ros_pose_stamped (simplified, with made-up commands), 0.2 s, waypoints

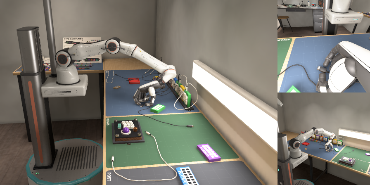R 569 -256 -1, -24 -46 -86, -88 47 0, 13, tips 24 42 154, 25 91 157, 9 61 105, -14 57 93, -30 55 84. Base. Camera 352 -1754 659, 12 93 -35, 99 -12 1
pose: {position: {x: 0.5693, y: -0.2560, z: -0.0006}, orientation: {x: 0.497, y: -0.825, z: 0.139, w: 0.230}}
gripper: {position: 0.0129}
thumb: {thumb_x: 0.0242, thumb_y: 0.0420, thumb_z: 0.1542}
index: {index_x: 0.0247, index_y: 0.0909, index_z: 0.1566}
middle: {middle_x: 0.0093, middle_y: 0.0614, middle_z: 0.1049}
ring: {ring_x: -0.0139, ring_y: 0.0570, ring_z: 0.0935}
little: {little_x: -0.0305, little_y: 0.0555, little_z: 0.0841}
base: {forward: 0.0000, left: 0.0000, turn_left: 0.000}

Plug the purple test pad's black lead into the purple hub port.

pose: {position: {x: 0.5700, y: -0.2552, z: -0.0032}, orientation: {x: 0.498, y: -0.825, z: 0.139, w: 0.229}}
gripper: {position: 0.0128}
thumb: {thumb_x: 0.0241, thumb_y: 0.0421, thumb_z: 0.1542}
index: {index_x: 0.0247, index_y: 0.0906, index_z: 0.1565}
middle: {middle_x: 0.0092, middle_y: 0.0615, middle_z: 0.1050}
ring: {ring_x: -0.0140, ring_y: 0.0570, ring_z: 0.0937}
little: {little_x: -0.0297, little_y: 0.0562, little_z: 0.0838}
base: {forward: 0.0001, left: -0.0005, turn_left: 0.000}
